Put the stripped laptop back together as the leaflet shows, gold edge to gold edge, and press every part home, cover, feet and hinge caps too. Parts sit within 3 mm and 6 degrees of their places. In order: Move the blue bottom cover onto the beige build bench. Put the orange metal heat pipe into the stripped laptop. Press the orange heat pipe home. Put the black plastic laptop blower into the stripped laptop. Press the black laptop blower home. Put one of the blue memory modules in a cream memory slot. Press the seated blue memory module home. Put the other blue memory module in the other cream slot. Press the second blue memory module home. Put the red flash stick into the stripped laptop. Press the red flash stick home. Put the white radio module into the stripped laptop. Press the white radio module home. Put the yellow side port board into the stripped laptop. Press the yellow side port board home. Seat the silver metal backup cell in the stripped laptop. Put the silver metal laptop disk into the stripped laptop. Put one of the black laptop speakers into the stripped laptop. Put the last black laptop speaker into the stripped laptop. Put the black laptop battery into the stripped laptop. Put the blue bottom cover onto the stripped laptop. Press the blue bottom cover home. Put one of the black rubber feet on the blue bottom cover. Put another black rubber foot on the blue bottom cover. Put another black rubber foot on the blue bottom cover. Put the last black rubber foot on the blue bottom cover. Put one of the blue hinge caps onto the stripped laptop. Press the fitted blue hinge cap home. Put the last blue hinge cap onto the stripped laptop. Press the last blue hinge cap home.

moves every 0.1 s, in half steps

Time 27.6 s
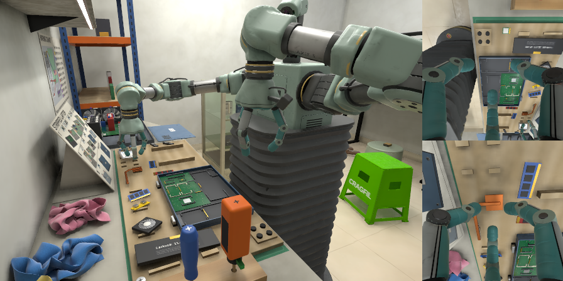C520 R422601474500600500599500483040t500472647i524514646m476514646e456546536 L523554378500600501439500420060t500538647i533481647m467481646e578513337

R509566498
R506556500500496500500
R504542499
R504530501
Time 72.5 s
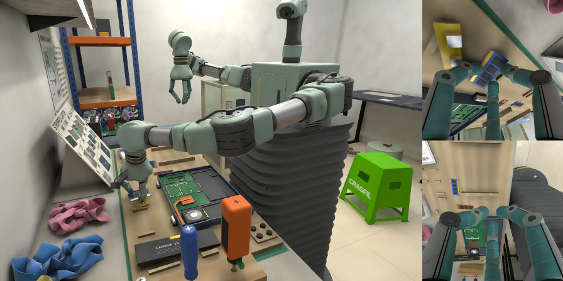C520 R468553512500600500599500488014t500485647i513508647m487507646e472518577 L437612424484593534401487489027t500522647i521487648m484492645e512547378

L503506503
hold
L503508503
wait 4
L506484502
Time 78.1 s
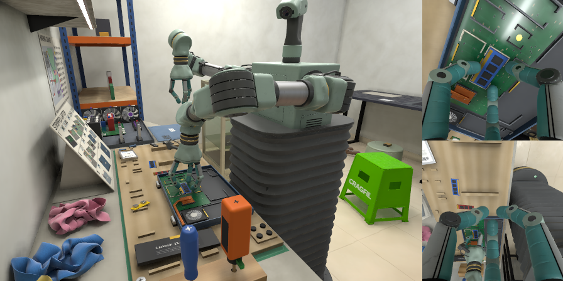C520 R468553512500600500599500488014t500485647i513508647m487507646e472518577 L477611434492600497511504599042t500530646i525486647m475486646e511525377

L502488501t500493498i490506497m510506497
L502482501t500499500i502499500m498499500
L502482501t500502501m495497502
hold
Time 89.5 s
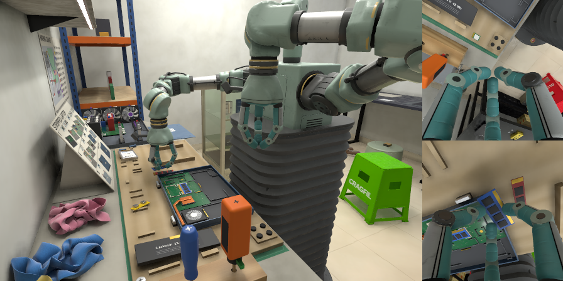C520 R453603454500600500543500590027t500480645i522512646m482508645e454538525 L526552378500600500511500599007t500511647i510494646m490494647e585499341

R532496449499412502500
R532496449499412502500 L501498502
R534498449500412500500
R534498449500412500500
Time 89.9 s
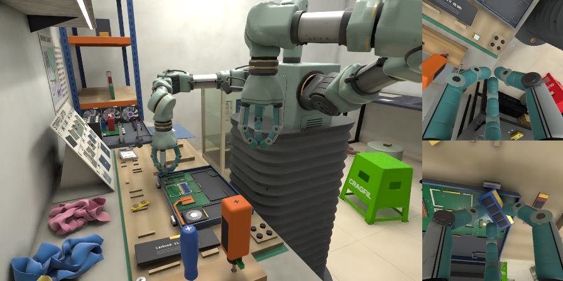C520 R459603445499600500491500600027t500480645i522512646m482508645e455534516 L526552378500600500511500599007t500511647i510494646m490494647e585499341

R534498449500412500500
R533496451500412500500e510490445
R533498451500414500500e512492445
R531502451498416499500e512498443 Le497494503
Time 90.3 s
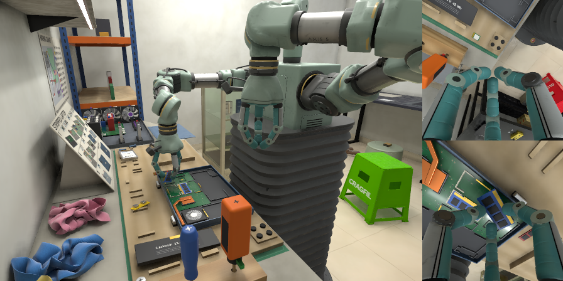C520 R464603436499600500443499582027t500480645i522512646m482508645e456532506 L526553378500600500511500599007t500511647i510494646m490494647e585499341

R530512455498424499500
R523524465500446500500
R516536480
R509530492
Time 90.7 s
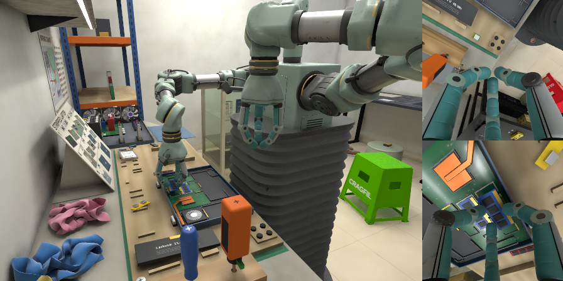C520 R468608430500600500421500562027t500480645i522512646m482508645e458533498 L526553378500600500511500599007t500511647i510494646m490494647e585498341

hold
hold
R501498502
R501498502
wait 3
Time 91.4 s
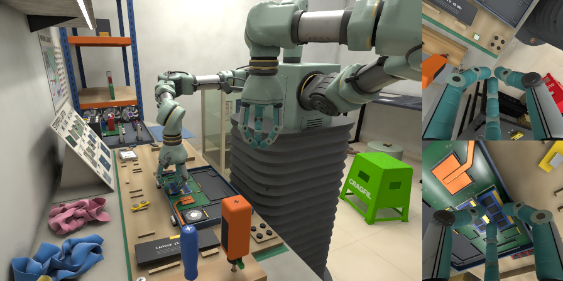C520 R468609429500600500421500562027t500480645i522512646m482508645e458534497 L526553378500600500511500599007t500511647i510494646m490494647e585498341

R499498504
hold
hold
R501498502
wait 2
R503500503498498501500
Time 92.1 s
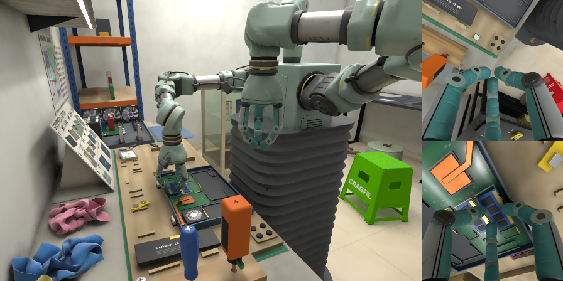C520 R467609429500600500421500562027t500480645i522512646m482508645e458534498 L526553378500600500511500599007t500511647i510494646m490494647e585498341

R506504502497498503500
R506506502496498505500
R506508502499498504500
R503506503
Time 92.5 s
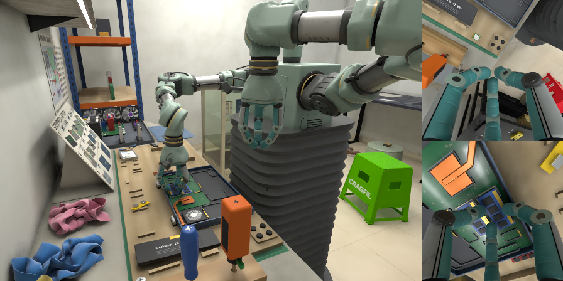C520 R468611429497600499421499561027t500480645i522512646m482508645e458535498 L526552378500600500511500599007t500511647i510494646m490494647e585498341

R501506502
R499504502
R501504502
R501498502
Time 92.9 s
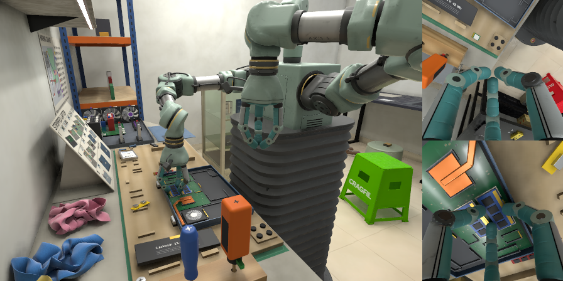C520 R468612429497600499420499560027t500480645i521512646m482508645e458536498 L526552378500600500511500599007t500511647i510494646m490494647e585498341

hold
hold
hold
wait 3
Rt500499500i496498498m502501500
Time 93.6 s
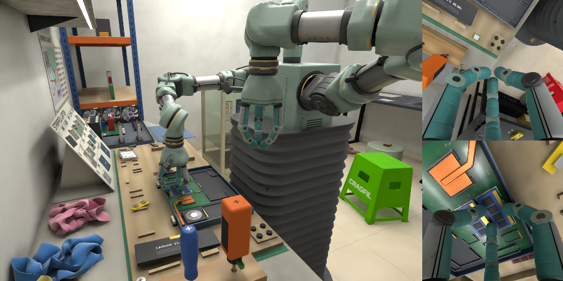C520 R468612429497600499420499560027t500480645i522512646m482508645e458536498 L526553378500600500511500599007t500511647i510494646m490494647e585498341

Rt500495501i500500499m497504501
Rt500492501i503502500m494506501
Rt500492502m493506502
Rt500493501i503502501m494505502
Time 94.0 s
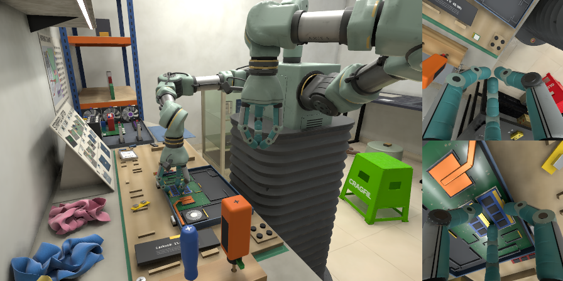C520 R468611429497600499420499560037t500474646i524513646m477513646e458536498 L526552378500600500511500599007t500511647i510494646m490494647e585498341

R501498502t500494501
R501496502
R501492502m496502501
R501486502t500500501m497502501
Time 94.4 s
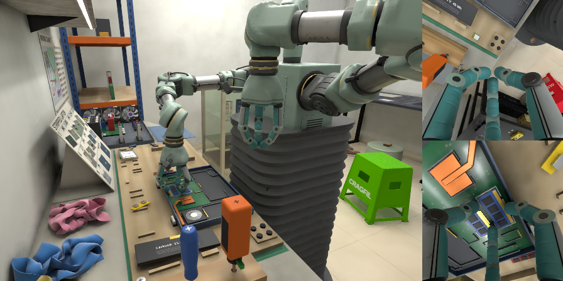C520 R468611429497600499420499560043t500469647i525514646m474515647e458535498 L526553378500600500511500599007t500511647i510494646m490494647e585498341

R501482502t500502500m499501500
R501484504m501499500
R501490504
Rt500501500
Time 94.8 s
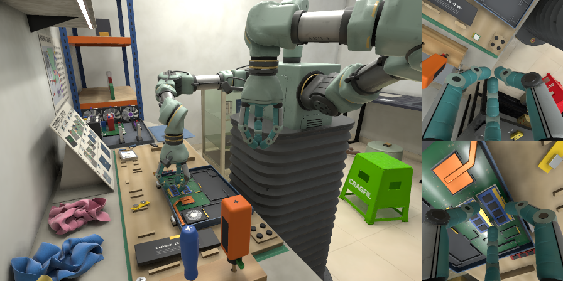C520 R468609429497600499420499560042t500471647i525514646m475514647e458534498 L526552378500600500511500599007t500511647i510494646m490494647e585498341

hold
hold
Rt500508500i494496500m507496500
R500498500t500513500i490494500m511494500
R496498499t500513500i490494500m511494500
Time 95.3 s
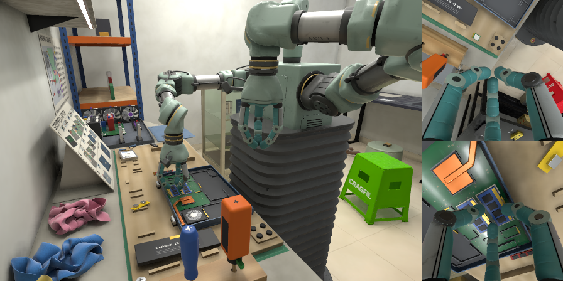C520 R468609429497600499420499560024t500481647i518510647m482510647e458534498 L526552378500600500511500599007t500511647i510494646m490494647e585498341

R496498499501500498500t500506500i490494500m510494500
R494498500t500506500i495497500m506497500
R496498501t500502499m502499499
R494500500t500507497i494497496m507496496
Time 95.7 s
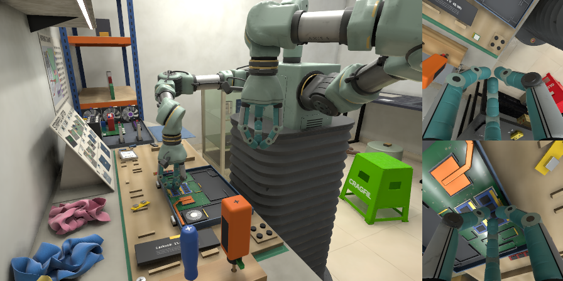C520 R467609429498600499420499561010t500488646i512506647m489506647e458534497 L526553378500600500511500599007t500511647i510494646m490494647e585498341

R496500501501500498500t500501500i498499500m501499500
R496500501t500500501
R498500501m498501501
R499502502
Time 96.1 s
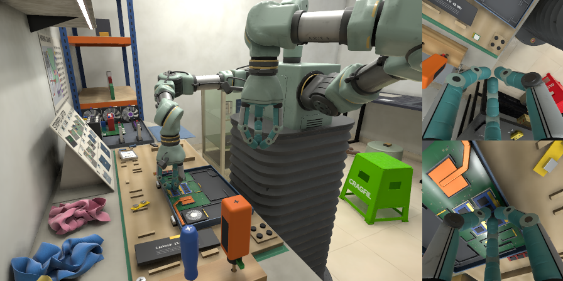C520 R466609428499600500420500561007t500488647i510506647m490505647e459534497 L526553378500600500511500599007t500511647i510494646m490494647e585498341

R501502502
R501502502501500498500
R501502502
R501504502
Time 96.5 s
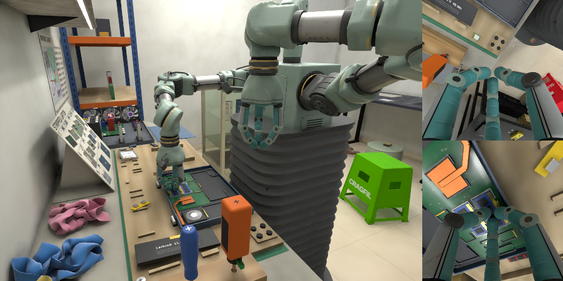C520 R466610428500600500420500561007t500488647i510506647m490506646e459535497 L526552378500600500511500599007t500511647i510494646m490494647e585498341

R501504502
R501504502
R501504502
R501506502
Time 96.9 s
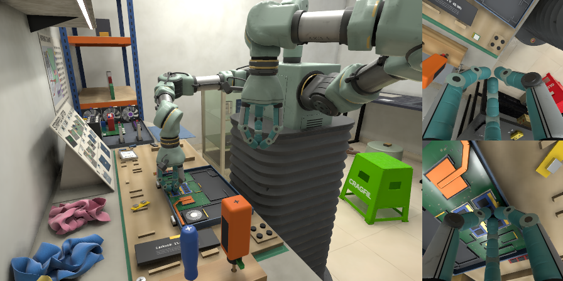C520 R466611428500600500420500561007t500489647i510506647m490506646e459535497 L526552378500600500511500599007t500511647i510494646m490494647e585498341

R501508502
hold
R501498502
hold
Rm500499501
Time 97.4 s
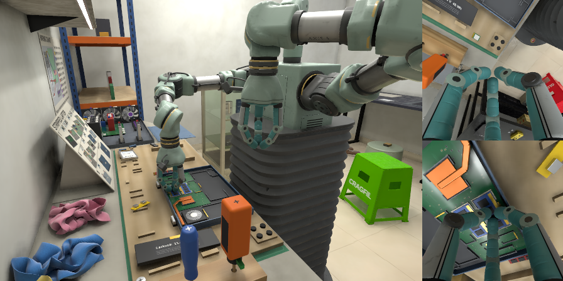C520 R466611428500600500420500561007t500489646i510506647m490506646e459535497 L525553378500600500511500599007t500511647i510494646m490494647e585498341

hold
hold
hold
R501484504m499500500
R501470504
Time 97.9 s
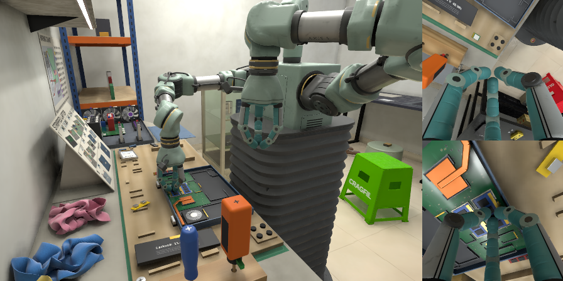C520 R466611428500600500420500561006t500489647i510506647m491505647e459535497 L526553378500600500511500599007t500511647i510494646m490494647e585498341

R499450502
R501442502
R501442502
R503454503
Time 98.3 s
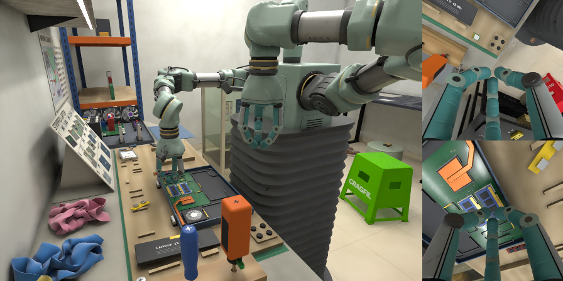C520 R466603428500600500420500561007t500489647i510506647m490506647e459529497 L526552378500600500511500599007t500511647i510494646m490494647e585498341

R501470502
hold
hold
hold
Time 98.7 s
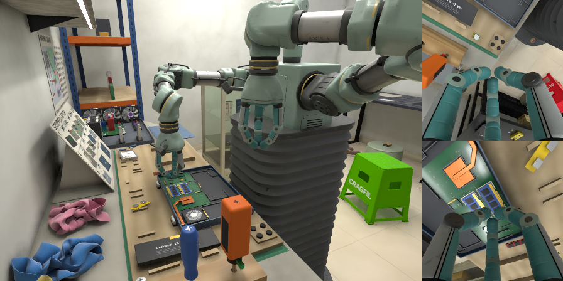C520 R466599428500600500420500561007t500489647i510506647m490506647e459527498 L526553378500600500511500599007t500511647i510494646m490494647e585498341

hold
Rt500496501i503502501m497502501
Rt500480506i517510506m483510506
Rt500458506i539523506m461523506
Rt500445500i551530499m449530499
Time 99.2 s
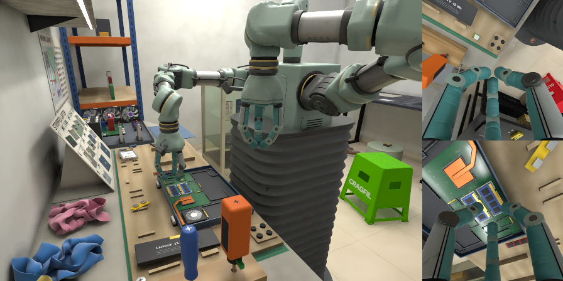C520 R466599428500600500420500561048t500467653i527516653m472516653e459527498 L526552378500600500511500599007t500511647i510494646m490494647e585498341

Rt500452494i544525494m457525494
Rt500471493i526515493m474515493
hold
Rt500496499
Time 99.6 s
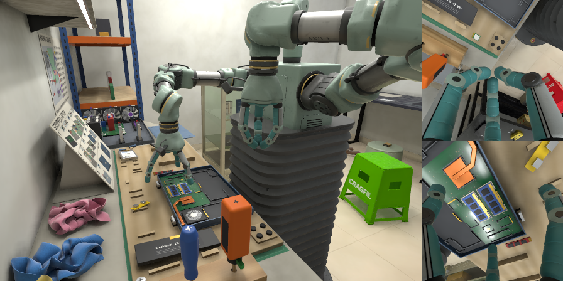C520 R466599428500600500420500561142t500419647i570540647m430540647e459527498 L526553378500600500511500599007t500511647i510494646m490494647e585498341

hold
hold
hold
R499498510500508500500t500510500i493496500m507496500
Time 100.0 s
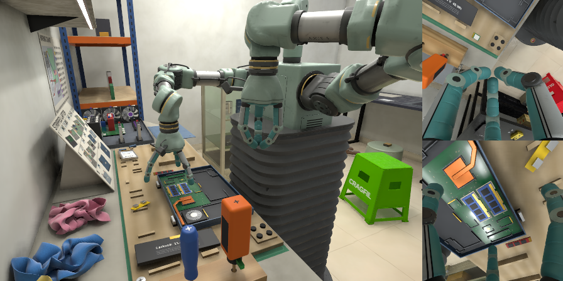C520 R466599428500600500420500561142t500418647i571541647m429541647e459527498 L526553378500600500511500599007t500511647i510494646m490494647e585498341

R497498516500516500500t500512500i490494500m510494500
R493500525500528500500t500511500i491495500m510494500
R491500531500536500500t500508499i491495499m509495499
R487500538500546500500t500506500i491495500m509495500
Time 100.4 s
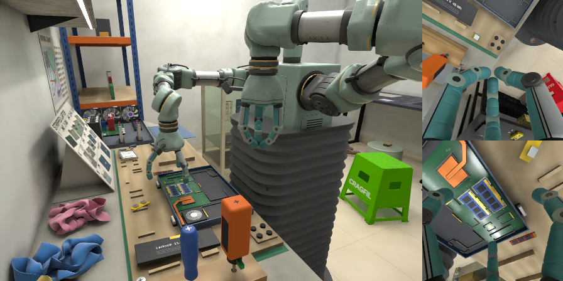C520 R465599432500600500429500571119t500432647i559534647m442534647e458528501 L526553378500600500511500599007t500511647i510494646m490494647e585498341

R485500544500552500500t500505500i491495500m510494500
R485502545500554500500t500506500i490494500m510494500
R486502546499554502500t500507500i490494500m510494500
R486502546499554502500t500508500i490494500m510494500
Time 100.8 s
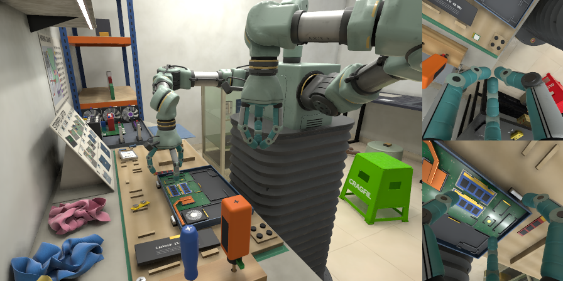C520 R462600438500600500451500587099t500439647i548528647m453527647e456529508 L526552378500600500511500599007t500511647i510494646m490494647e585498341

R486502546500556500500t500508500i490494498m510494497
R484502547498556499500t500508500i490494494m510494493
R484502547498556499500t500508500i490494490m511494488
R484500547500554500500t500509499i489494488m510494489
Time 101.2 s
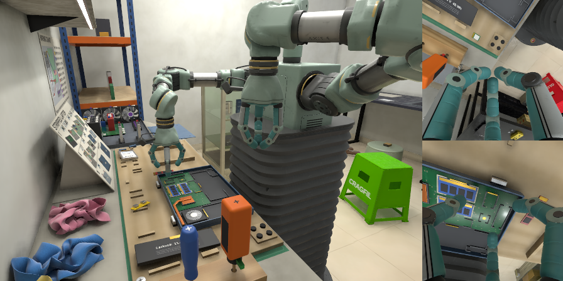C520 R459600446500600499486501599067t500450647i533519641m468518640e455531516 L526553378500600500511500599007t500511647i510494646m490494647e585498341

R485500545500554500500t500512493i491495492m508495493
R486502546500556500500t500512490i497498496m503498497
R485502545500556500500t500512488i498499499m503499499e498522543 Le496498501
R485502545500556500500t500510494i498499499
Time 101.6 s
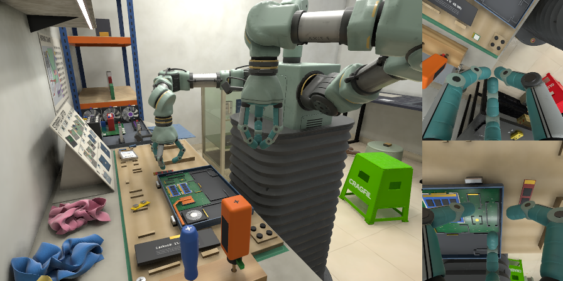C520 R457601453500600500515501599047t500464639i526515633m475514633e454533524 L526553378500600500511500599007t500511647i510494646m490494647e585498341

R485502545500554500500t500507500i491495495m509495496
R485502545500554500500t500494504i499499500m500499500
R487502544500554500500t500498499m498501501
R488502540500548500500t500501496
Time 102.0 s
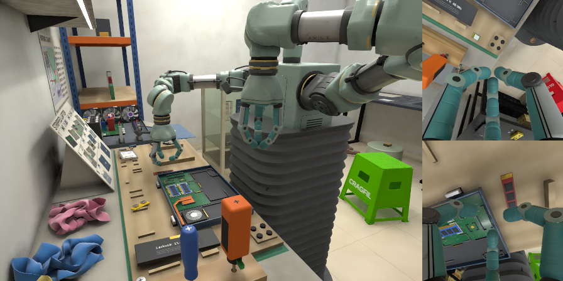C520 R454602461499600500550501587040t500467637i522513632m478513632e454536532 L526552378500600500511500599007t500511647i510494646m490494647e586498341

R489502536500542500500t500505496
R491504531500528500500
R493506525500516500500t500504499i498499499m502499499
R495504515t500501500i500501500m500500501
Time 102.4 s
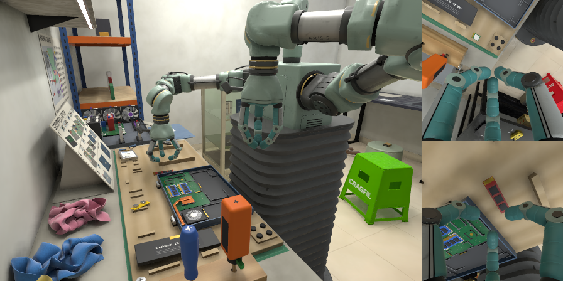C520 R452603466499600500566501576039t500472633i524513633m476514632e455538537 L526552378500600500511500599007t500511647i510494646m490494647e586498341

Rm500500501
Ri501501500m499500500
R501498502
hold
R501502502m501500500
R501522502t500503499i497498499m504498499
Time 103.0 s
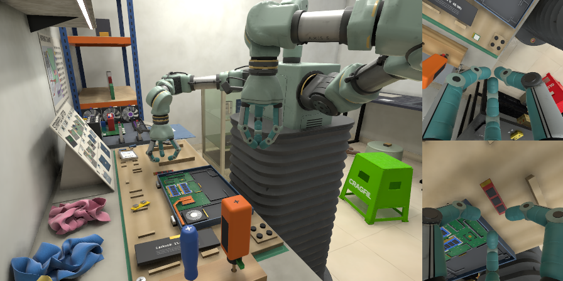C520 R452603467499600500567500575039t500473633i524514632m476513632e455538538 L526552378500600500511500599007t500511647i510494646m490494647e585498341

R499546502t500502500i498499500m502499500
R498566501t500503498i496497498m504498498
R498572501501500498500t500499500i501500500m500500501
R498562501t500499501i501500501m499501501
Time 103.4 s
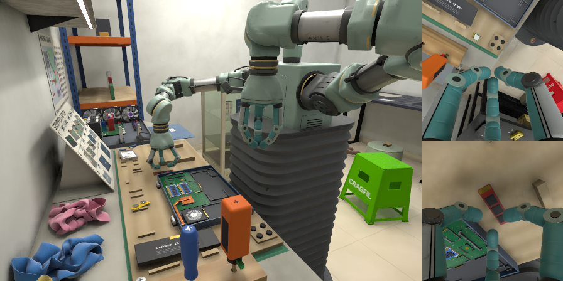C520 R451613467500600500566500575032t500475632i521512631m480512632e456544537 L526552378500600500511500599007t500511647i510494646m490494647e585498341

R501544502t500499501
R501522502i500500501
R501508502
hold
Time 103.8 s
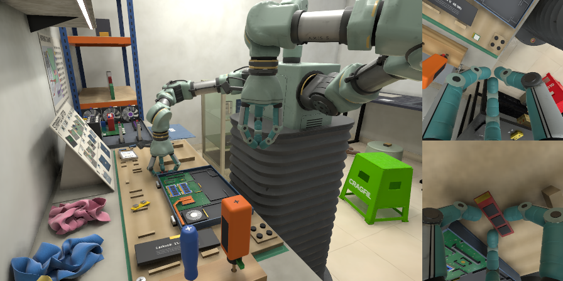C520 R451619467500600500566499575035t500474633i522513633m478513633e456548537 L526552378500600500511500599007t500511647i510494646m490494647e585498341

hold
hold
Rt500509500i493496500m507496500
Rt500512500i490494500m510494500
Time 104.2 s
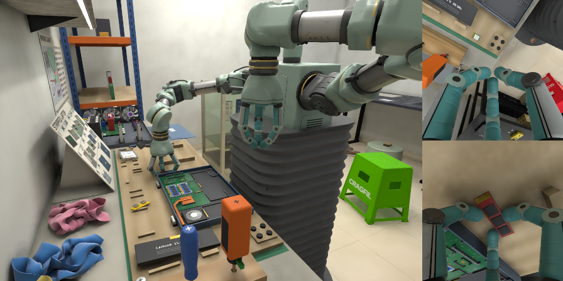C520 R451619467500600500566500575028t500479633i520512633m481511633e456548537 L526552378500600500511500599007t500511647i510494646m490494647e585498341

R502502501t500511500i490494500m510494500
Rt500499498i498498498m501501498
R503504503t500500496i496496495m501502496
Rm501503497
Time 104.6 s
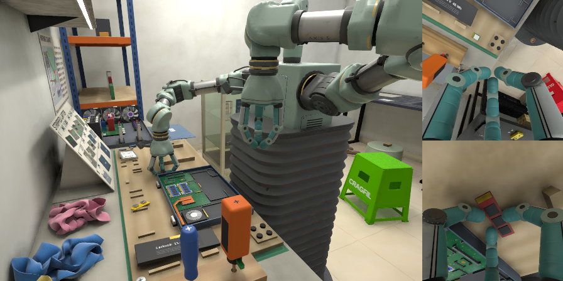C520 R451619467500600500566500575026t500479632i520512632m483508631e456548536 L526553378500600500511500599007t500511647i510494646m490494647e585498341

R501498502m501503499
R501498502t500501499i496496498m501503500
hold
R501500502
hold
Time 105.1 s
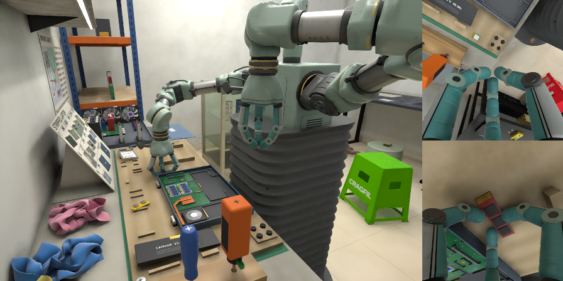C520 R451619467500600500566499575026t500479632i520512632m483509631e456548536 L526552378500600500511500599007t500511647i510494646m490494647e585498341

hold
R501476502
R504452501
R507422496
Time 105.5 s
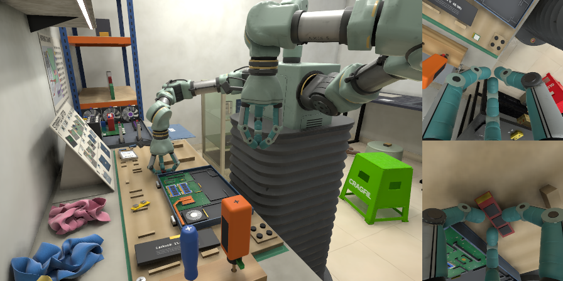C520 R451618468500600500566499575026t500479632i520511632m483509631e456546537 L525553378500600500511500599007t500511647i510494646m490494647e585498341

R515410490500494500500i495497498m502499499
R530422477500470500500
R544448465502442501500
R555474456501422502500
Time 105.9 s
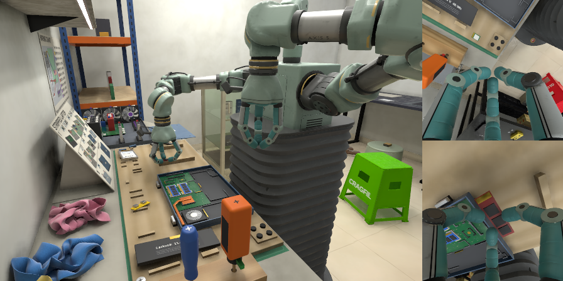C520 R455603464500600500555500584026t500479632i520511633m483509631e455537534 L526552378500600500511500599007t500511647i510494646m490494647e586498341

R558490450501416502500
R561496449502414501500
R560498451502414501500
R561496449500414500500
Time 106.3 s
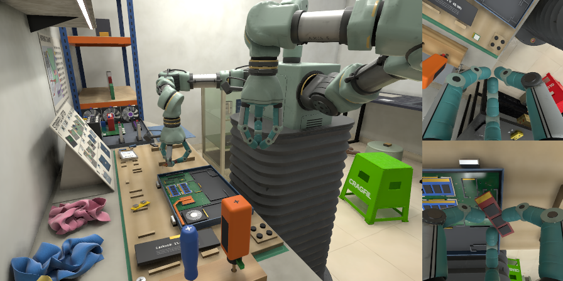C520 R465602455499600501507499600026t500479632i520511633m483509631e454534523 L526553378500600500511500599007t500511647i510494646m490494647e585498341

R562498452500414500500
R561496449499412502500
R560498451501412502500
R560498451501414502500
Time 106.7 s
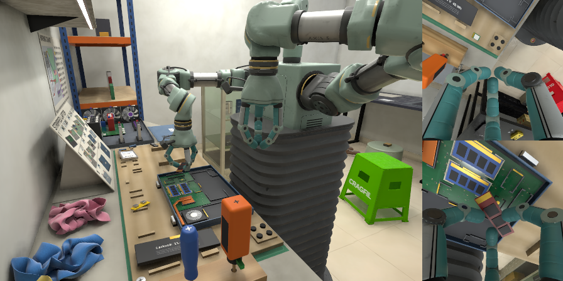C520 R475602446497600501456498590026t500479632i520511633m483508631e455530511 L526553378500600500511500599007t500511647i510494646m490494647e585498341

R560504453502418501500
R552520459500432500500
R541538468500450500500m502501499
R524550482498472499500
